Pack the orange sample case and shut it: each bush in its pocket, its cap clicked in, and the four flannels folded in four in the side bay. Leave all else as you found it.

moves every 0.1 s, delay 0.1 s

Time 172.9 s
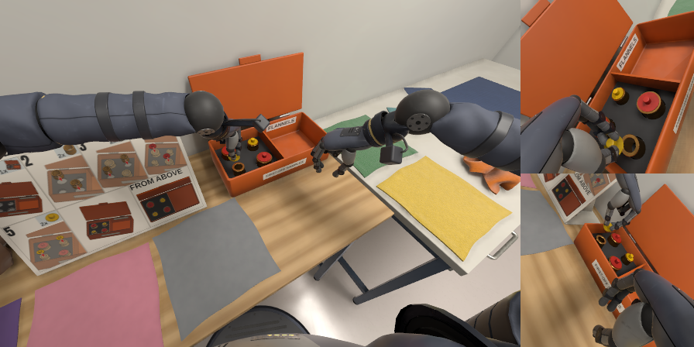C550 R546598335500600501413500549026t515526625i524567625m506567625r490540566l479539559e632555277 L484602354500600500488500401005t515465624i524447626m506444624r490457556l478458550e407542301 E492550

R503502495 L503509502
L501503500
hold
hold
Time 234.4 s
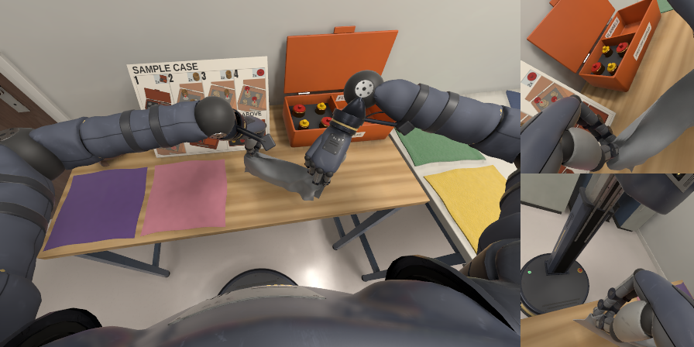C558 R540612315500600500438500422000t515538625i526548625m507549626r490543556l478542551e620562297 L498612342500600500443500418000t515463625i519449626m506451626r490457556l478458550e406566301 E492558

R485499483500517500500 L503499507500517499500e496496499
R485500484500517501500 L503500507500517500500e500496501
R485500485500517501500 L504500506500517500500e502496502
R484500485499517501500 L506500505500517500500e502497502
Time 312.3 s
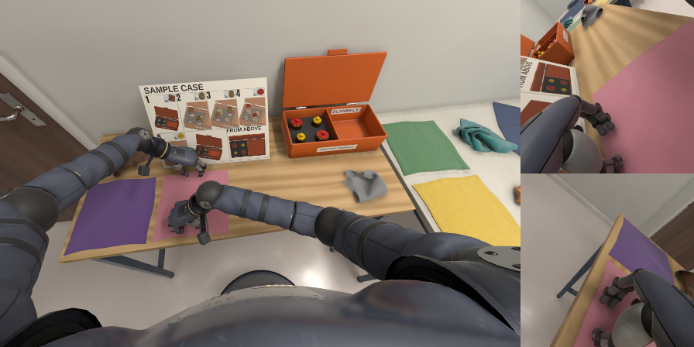C558 R444664301498600500401498489034t515522624i524571626m506571625r490540566l478539560e545619288 L438664353502600500401502489034t515478624i524429625m507429625r490460566l478461560e395587284 E492558

Rt500504500i500494500m500495500 Lt500496500
Rt500504500i500494500m500495500 Lt500496500i500504500m500505500
Ri500494500m500495500 Lt500496500i500504500m500505500
Rt500504500i500494499m500495500 Lt500496500i500504500m500505500
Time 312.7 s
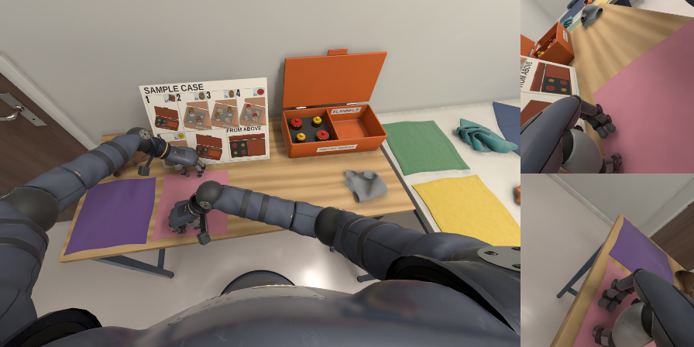C558 R444664301498600500401498489022t515527624i524563626m506565625r490540566l478539560e546619288 L438664353502600500401502489025t515474624i524434625m507435625r490460566l478461560e395586284 E492558

Rt500504500i500493499m500495500 Lt500496500i500504500m500505500
Rt500504500i500494500m500495500 Lt500496500i500504500m500505500
Rt500504500m500495500 Lt500496500i500504500m500505500
Rt500504500i500495500m500495500 Lt500496500i500504500m500505500
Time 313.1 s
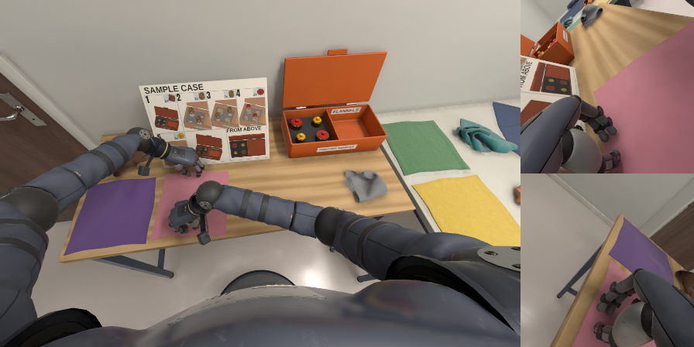C558 R444664301498600500401498489011t515531624i524556626m506558625r490540566l478539560e546619288 L438664353502600500401502489015t515470624i524439625m507441625r490460566l478461560e395586284 E492558

Rt500504500i500494500m500495500 Lt501496500i500504500m500505500
Rt500504500i500494499m500495500 Lt501495500i500504500m500505500
Rt500505500i500494499m500495500 Lt500495500i500504500m500505500
Rt500505500m500494500 Lt500495500i500504500m500505500
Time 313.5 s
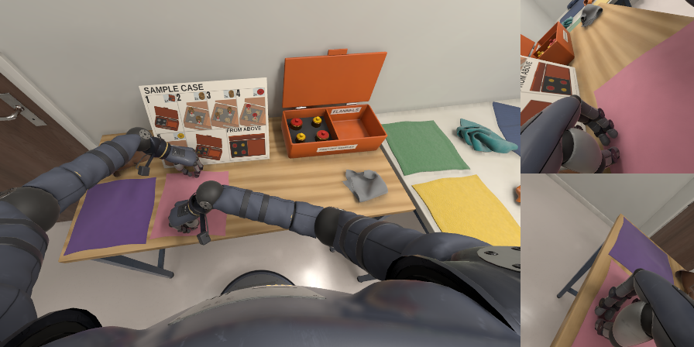C558 R444664301498600500401498489000t515536624i524549625m506552626r490540566l478539560e546619288 L438664353502600500401502489005t515466624i524444625m507447625r490460566l478461560e395586284 E492558

Rt500505500m500495500 Lt500495500i500505500m500505500
Rt500505500 Lt500494500i500505500m500505500
Rt500506500 Lt500493500i500505500
Rt500507499 Lt500492499i500505499
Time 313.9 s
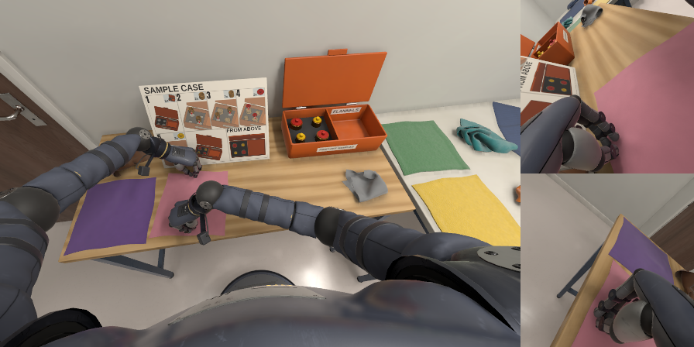C558 R444664301498600500401498489000t515539625i525548625m507548626r490540566l478539560e545619288 L438664353502600500401502489000t514463625i524449626m507452626r490460566l478461560e395586284 E492558

Rt500508499 Lt501491499
Rt500509497i498496499m499495498 Lt501491497i499502499m499504497
Rt502519492i496491496m499490494r500500497l501501498 Lt502481492i497507497m498509494r500499498l501499498
Rt503529486i494486494m498486491 Lt503472487i496511495m497513492r500500497
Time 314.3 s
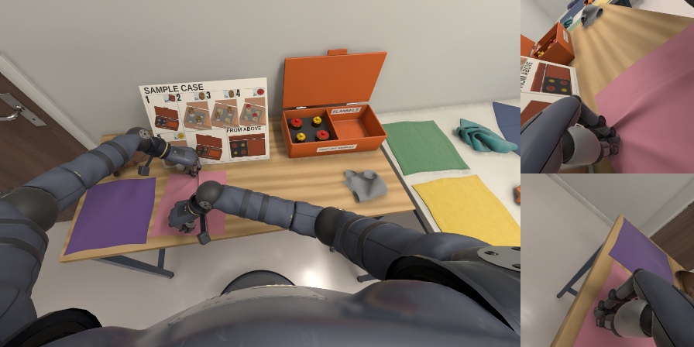C558 R444664301498600500401498489000t515541626i525548625m506548626r490540566l478539560e545619288 L438664353502600500401502489000t515459625i524451625m507452626r490460566l478461560e395587284 E492558

Rt503530485i495487494m497486491r500500497l501501497 Lt504470485i496513494m498514491l501499497
Ri495488494r500500497l501500498 Lm498514492r500500497
Rr500500497l500500498 Lr500500497l500500498
Rr500500497l500500498 Lr500500497l500500498
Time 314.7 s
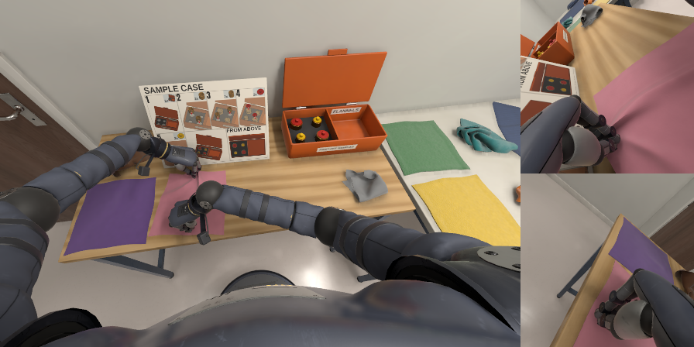C558 R444664301498600500401498489000t515543624i523547625m506547625r490540562l479540556e546619288 L438664353502600500401502489000t516455624i524452625m506455624r490460563l479460556e395587284 E492558

Rr500500497l500500498 Lr500500497l500500498
Rl500501498 Ll500499498
Ri495486493r500501497l500501498 Lr500499497l500499498
Rl500501498 Ll500499498
Rl500501498 Lr500499498l500499498
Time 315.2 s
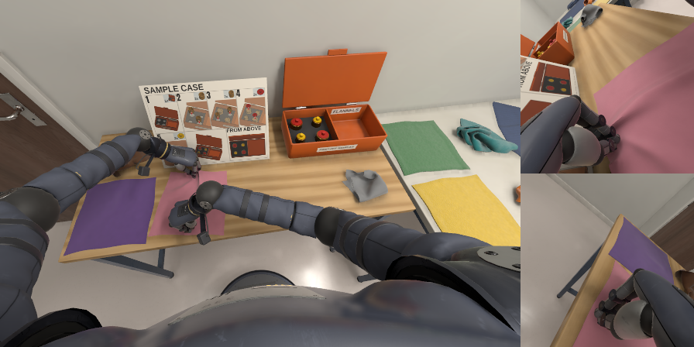C558 R444664301498600500401498489000t515544624i525546624m506547625r490541557l478541552e546619288 L438664353502600500401502489000t516455624i524452625m506455624r490459558l478459553e395587284 E492558

Ri494488494r500501499l500501498 Lr500499498l500499498
hold
Rr499501499 Lr499499499
Rt500499500i500503501m500504500r499501501l501499501 Lr499498499
Rt500498500i500504501r500499504l501498504
Rt501507497i499498499m499498498r500499505l501498505
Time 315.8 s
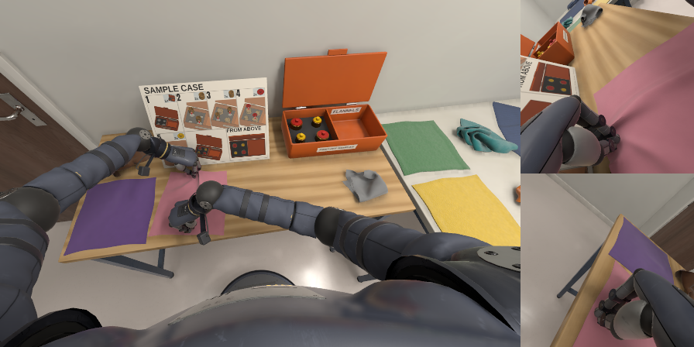C558 R444664301498600500401498489000t515542624i524550626m506550625r490542558l479541552e546619288 L438664353502600500401502489000t516455624i524452625m506455624r490457556l478458551e395587284 E492558

Rt502517493i497489496m498490496r500499503l500499503
Rt503527488i495484493m498484493r500501499l500501500
Rt503528487i494484493m499485492r500501497l500501498
Rt503525488r500500498 Lt503474487m498511493
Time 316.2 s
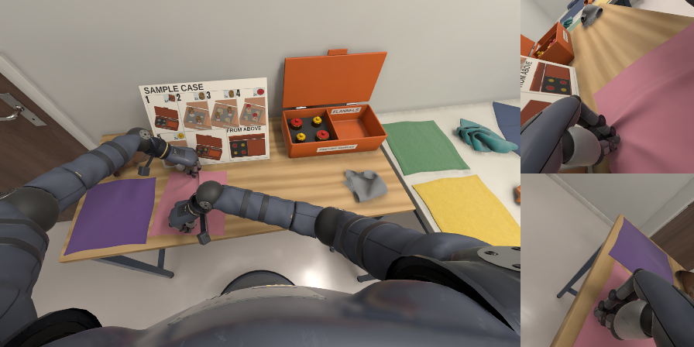C558 R444664301498600500401498489000t516547623i525549625m505545625r490542560l478541554e546619288 L438664353502600500401502489000t516455624i524452625m506455624r490457556l478458551e395587284 E492558

R499498500t502513493i497495497m500498496r500499501l501499500 L499498500t502484492i498505497m500503496r500501502l500501501
R497495499t499492499i499508500m501513500r500500503l500500502 L498495500t500506499i500490501m501485502r500501503l501501503
R497493499t499477501i500520500m501523501r500500504l501498504 L498493500t499521500i500480500m501475502r500502508l501503506
R497494499t499476502i500518500m501520502r500500504l501498503 L498493500500500499500t498523501i500484500m501481501r500501505l501502507
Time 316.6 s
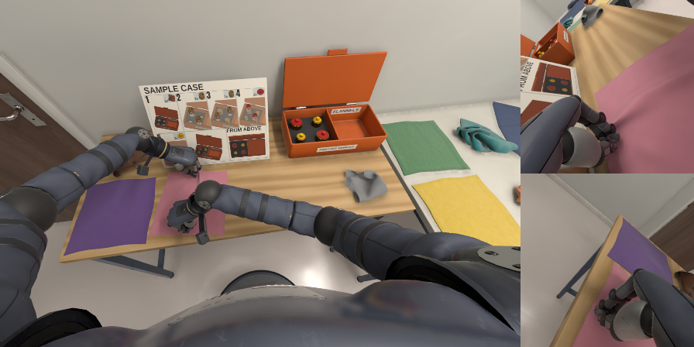C558 R443662301498600500401498490000t516541622i524555626m507554624r490541562l478540556e545618288 L437663353502600500401502489002t516460623i524443626m507443625r490458559l479460554e394586283 E492558

R497494500i500516500m500517502r500500502l501498503e497496506 L498494500i499486500m499486500
R497494500r500500502l500500502e498494509 L497494500r500500502
R497494500500500499500i499503500r500500502e498494510 L497494499r500500502
R498494499e498494508 L498494499r500500502l500500501
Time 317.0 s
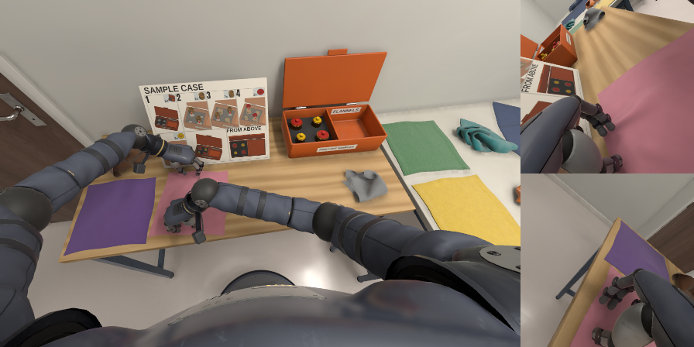C558 R441660301498600500401498489033t515523624i524571626m507571626r490541565l479539559e544616291 L436660353503600500401503489034t515478624i523429626m506429625r490459564l479461559e393585283 E492558

Rr500499501l500500501e499496505 Lr500500502
R500498500r500499501 L500498500
L500500500r500501501
R500500500
hold
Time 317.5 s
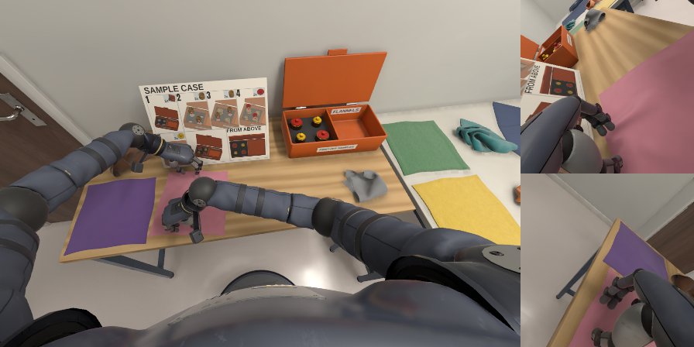C558 R441659300499600500401499489034t515522624i524571626m507571626r490540566l479539560e544615292 L436659353503600500401503489034t515478624i523429626m506429626r490460566l478461560e392584283 E492558

hold
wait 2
R499502500500502500500 L505502500500503501500
R498504501500505499500 L509505501500505502500
R498506501500506499500 L511506501500506502500
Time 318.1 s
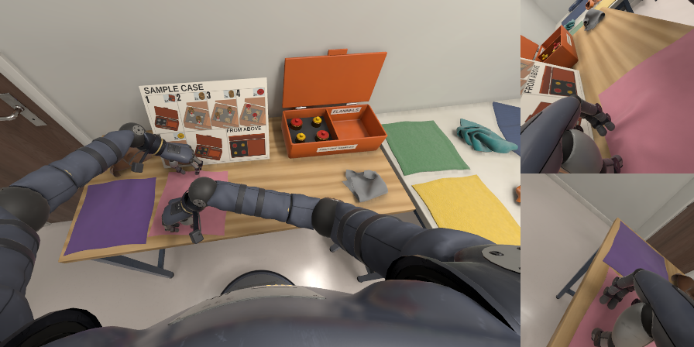C558 R441660301499600500400499492034t515522624i524571626m507571626r490540566l479539560e543616292 L437660353502600500400502492034t515478624i523429626m506429626r490460566l478461560e394585284 E492558

R498507501500506500500e500500500 L510506501500506502500
R499507500500504500500e501498504 L507507500
R500507501e501497505 L504507500500502501500
R500507500e500498503 L501508500
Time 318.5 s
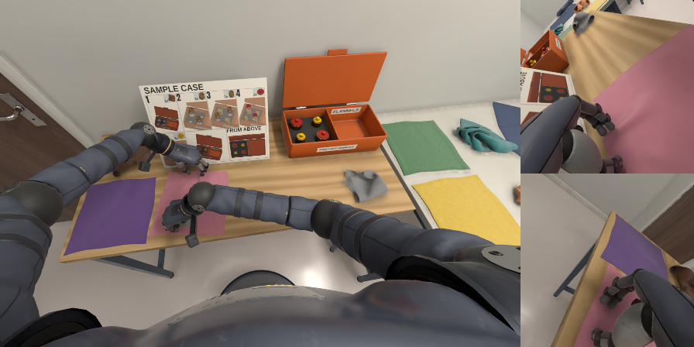C558 R440662301500600500400500499034t515522624i524571626m507571626r490540566l479539560e543615292 L440663353500600500400500498034t515478624i523429626m506429626r490460566l478461560e397586286 E492558

R500507500 L500507500
hold
L499503499m500499500
R500502500
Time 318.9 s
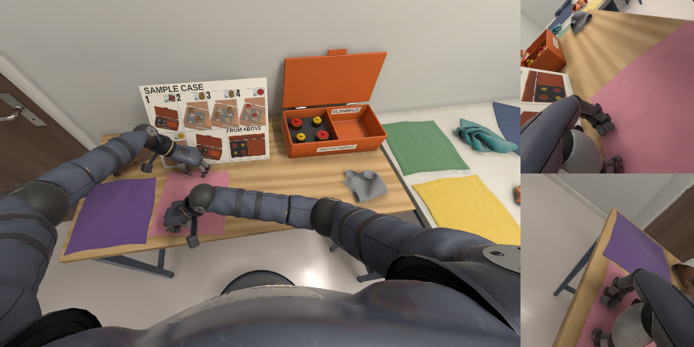C558 R440664301499600500400499499034t515522624i524571626m507571626r490540566l479539560e543615293 L441664354500600500400500499034t515478624i523429625m506429625r490460566l478461560e398587287 E492558

Lt501499500i501499500
Rt500504500i500495500m500495500 Lt501496500i501504500m500504500
Rt500505500i500494500 Lt500495500i500505500
Ri500494500m500494500 Lm500504500
Rt500505500i500494500m500494500 L499503500t500496500i500505500m500505500
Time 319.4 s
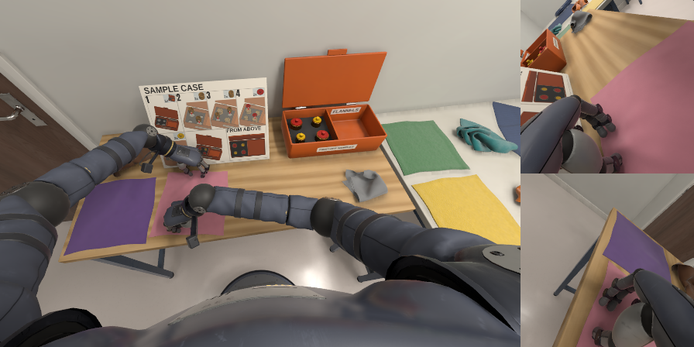C558 R440664301499600500400499499026t515525624i524566626m507566626r490540566l479539560e543615293 L441664354500600500400500499027t515475624i524433625m506433625r490460566l478461560e398587287 E492558

Rt500505500i500494500m500494500 Lt500496500i500505500
Rt500505500i500494500m500494500 Li500505500m500504500
Rt500505500i500493500m500494500 Lt500496500i500505500m500505500
Rt500505500i500493500m500494500 Lt500496500i500506500
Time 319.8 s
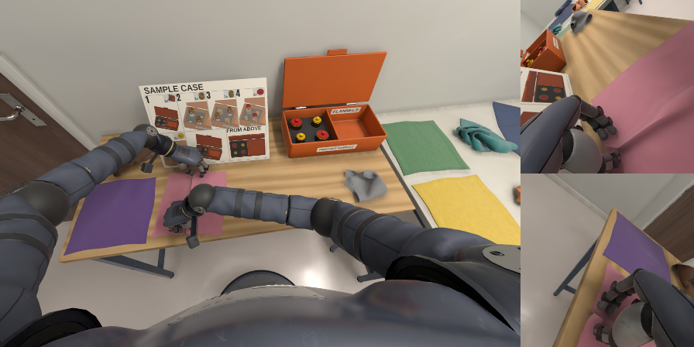C558 R440664301499600500400499499014t515530625i524559626m507559626r490540566l479539560e543615293 L441664354500600500400500499018t515471624i524438626m506438625r490460566l478461560e398587287 E492558

Rt500505500i500493500m500494500 Lt500496500i500506500m500505500
Rt500506499i500493499m500494499 Lt500496500i500506500m500505500
Rt500506500i500493499m500494500 Lt500496500i500506500m500505500
Rt500505500i500494499m500494500 Lt500495500i500506500m500505500
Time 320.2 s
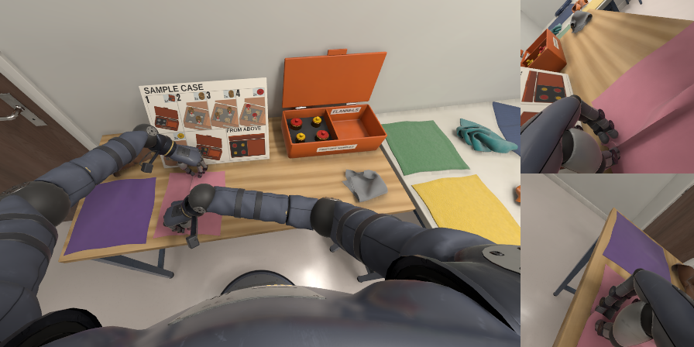C558 R440664301499600500400499499001t515535624i524551626m507552625r490540566l479539560e543615293 L441664354500600500400500499009t515468624i524444626m506443625r490460566l478461560e398587287 E492558

Rt500505500m500494500 Lt500495500i500507499m500505500
Rt500507499 Lt500494500i499507499m500505500
Rt501512497i498495498m499494497 Lt500493499i499507498m500506500
Rt503529488i495488494m498487492r500500497l500501498 Lt500492500m500506500
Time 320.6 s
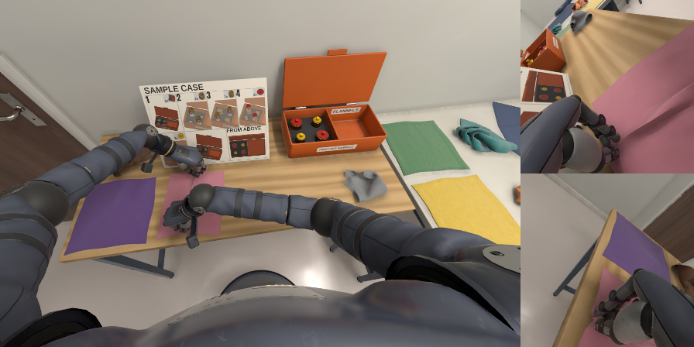C558 R440664301499600500400499499000t514535626i524548625m507549627r490540566l479539560e543615293 L441664354500600500400500499000t515465625i524451625m507448626r490460566l478461560e398587287 E492558

Rt506542478i493481491m496480487l501500497 Lt501489497i499504499m499504498
Rt508546474i493479489m497478485r500500497l501501497 Lt503471489i495512495m498512493r500500498l501500498
R500503501t508545474i495478488r500500497l501501497 Lt506457477i492520490m497520487r500500497
Ri493481489r500500497 Lt507454473i492523488m498522486l501500497
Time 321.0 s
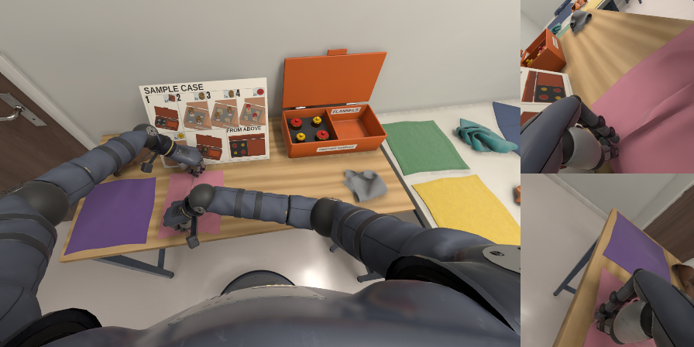C558 R440664301499600500400499499000t513538625i523545624m506548626r490540563l479540556e543615293 L441664354500600500400500499000t513463625i521450626m505452625r490460564l479461558e398587287 E492558

Ri493482490r500500497l500500498 Li495524487m498520487r500500497
Rr500500497l500500498 Li492522488r500500497l501500497
Ri493483490l500500498
Rr500501497l500501498 Lr500500497l500499498
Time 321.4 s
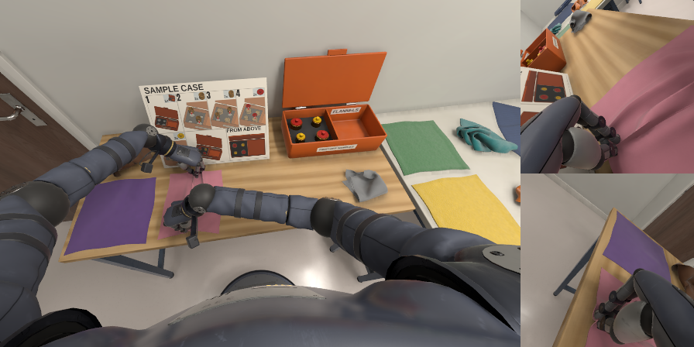C558 R440664301499600500400499499000t513538625i523545624m506549626r490540559l479540553e543615293 L440664354500600500400500499000t513462625i524452625m506452625r490460561l479461555e398587287 E492558

Rl500501498 Lt508455474l500500498
Ri493482490 Lr500499497l500500498
Rr499501499l500501499 Ll500499498
Rl500501499 Lr500499498
Rr500501499 Ll500499499
Rr500501499 Lr500499499l500499499
Rr500502499
Lr500499499l500499499
Lr499499499
hold
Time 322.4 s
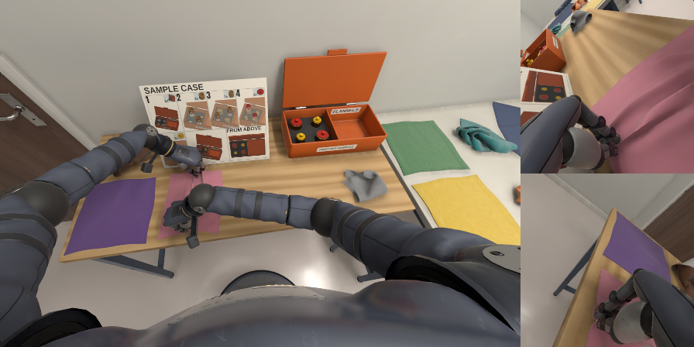C558 R440664301499600500400499499000t513538625i523545624m506549626r490543556l478542551e543615293 L440664354500600500400500499000t513462625i524452625m506452625r490458556l478458551e398587287 E492558

hold
R500499501 L500501500r500499500
R500496501 L500497500
R500493501 L499494500
R500491501 L499492499
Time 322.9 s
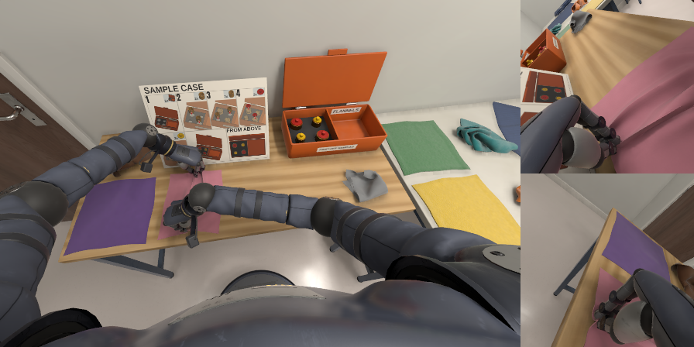C558 R440663301500600500400500499000t513538625i523545624m506549626r490543556l478542551e543615293 L440663353500600500400500499000t513460624i524454624m506452625r490457556l478458551e398586286 E492558

R501490499 L500490498i492519490
R501489498500499500500 L501489498e493492499
R501487498 L500487498500499500500
R501486497500499500500 L499486497
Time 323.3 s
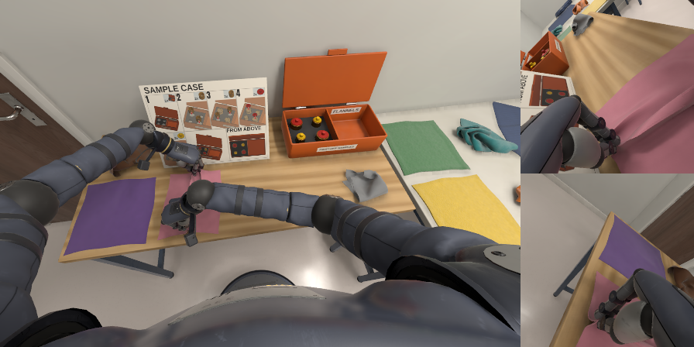C558 R440658301500600500400500498000t513538625i523545624m506549626r490543556l478542551e543614294 L440658353499600500400499498000t513460624i524455624m506452625r490457556l478458551e394583286 E492558

R502487496500499500500 L500486496500499499500
R502488496 L500487496
R501492498500499500500 L500492498500499500500
hold
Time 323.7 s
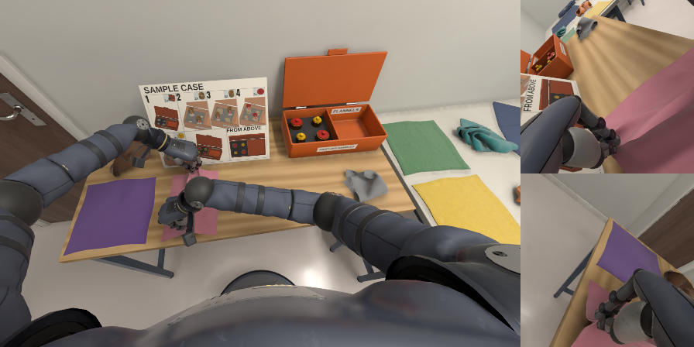C558 R441653299499600500400499496000t513538625i523545624m506549626r490543556l478542551e544613296 L440653351500600500400500497000t513460624i524455624m506452625r490457556l478458551e391581284 E492558

hold
hold
hold
hold
R501494497 L500494498
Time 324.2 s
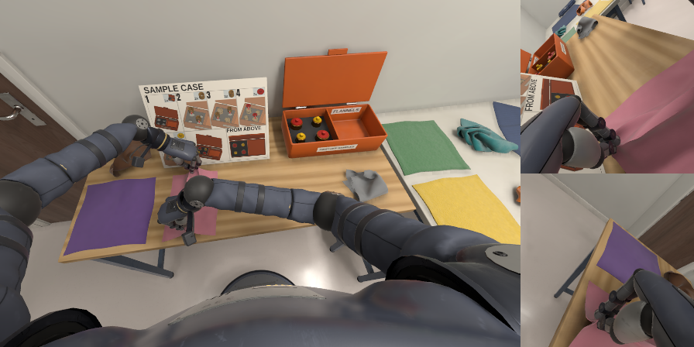C558 R441653299500600500400500496000t513538625i523545624m506549626r490543556l478542551e544613295 L440653351500600500400500497000t513459624i524455624m506452625r490457556l478458551e391581284 E492558

R502488495500499500500 L500488496500499500500
R502481494 L500481493500498500500
R503478492500498500500 L499478491500498500500
R504476489500497500500 L499476489500498500500
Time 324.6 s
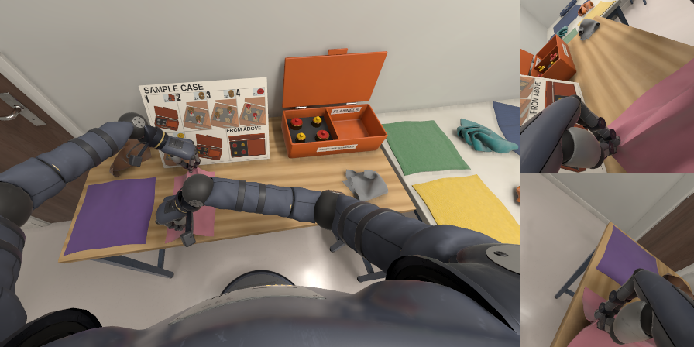C558 R442647297499600500400499495000t513538625i523545624m506549626r490543556l478542551e544612297 L440647349500600500400500495000t513459624i524455624m506452625r490457556l478458551e387578281 E492558

R505477488500497500500 L499476488500497500500e485485490
R505478486500497500500 L500478486500497500500
R506479484500496499500 L499479484500496500500
R506481482500496499500 L499481482500496499500
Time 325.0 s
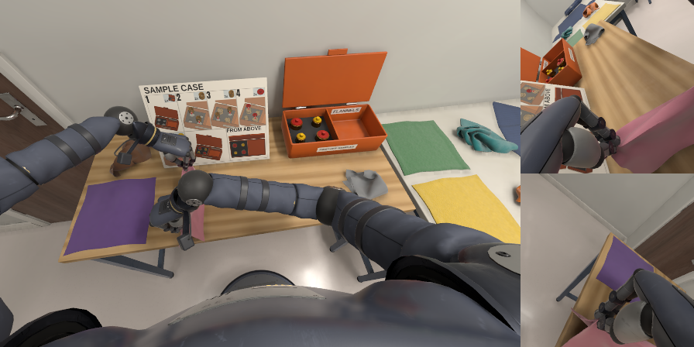C558 R444638292499600501400499490000t513538625i523545624m506549626r490543556l478542551e544611299 L440638344499600500400499491000t513459624i524455624m506452625r490457556l478458551e380572275 E492558

R506482483500496500500 L499482482500496499500
R505485485500496500500 L499485485499497500500
R505488489 L500488489499497500500
R503493494499499500500 L500493494
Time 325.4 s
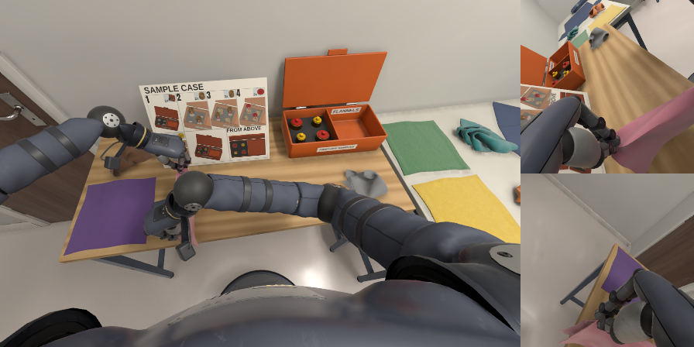C558 R446630285500600501401500485000t513538625i523545624m506549626r490543556l478542551e544610300 L439631337500600500401500486000t513459624i524455624m506452625r490457556l478458551e376569270 E492558

hold
hold
hold
hold
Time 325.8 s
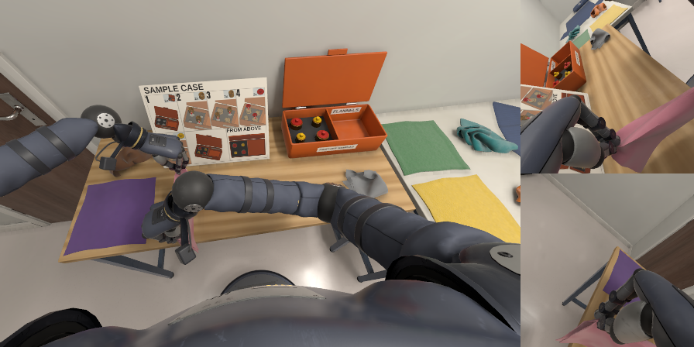C558 R447629284500600500401500484000t513538625i523545624m506549626r490543556l478542551e544610299 L439630336500600500401500485000t513459624i524455624m506452625r490457556l478458551e375568269 E492558

L501500500
hold
hold
hold
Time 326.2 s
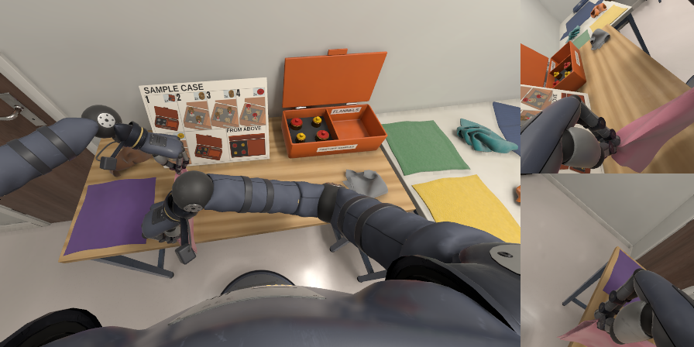C558 R447629284500600500401500484000t513538625i523545624m506549626r490543556l478542551e544610299 L439630336500600500401500485000t513459624i524455624m506452625r490457556l478458551e375568269 E492558

hold
hold
hold
hold
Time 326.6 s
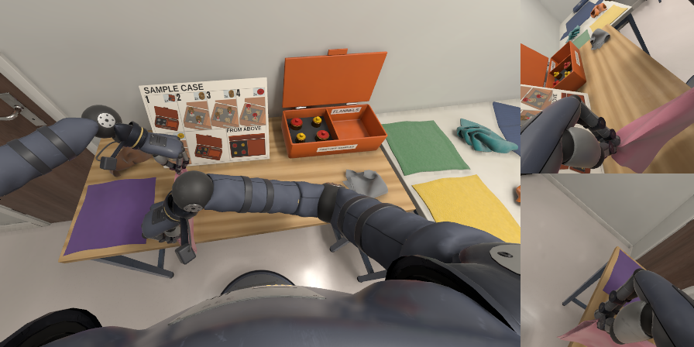C558 R447629284500600500401500484000t513538625i523545624m506549626r490543556l478542551e544610299 L439630336500600500401500485000t513459624i524455624m506452625r490457556l478458551e375568269 E492558

hold
hold
hold
hold
hold
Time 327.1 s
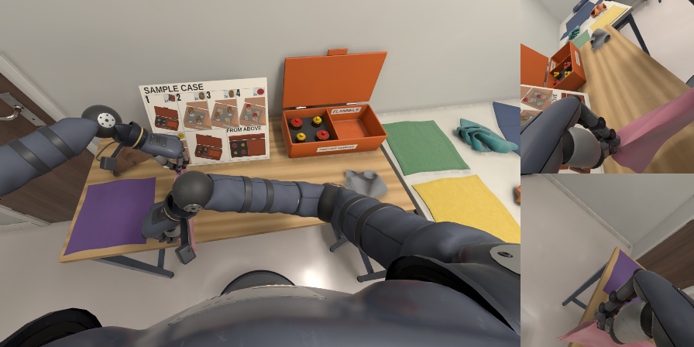C558 R447629284500600500401500484000t513538625i523545624m506549626r490543556l478542551e544610299 L439630336500600500401500485000t513459624i524455624m506452625r490457556l478458551e375568269 E492558

hold
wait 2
R503505500 L503505500
R506511501 L506511501
R509515501 L509515501
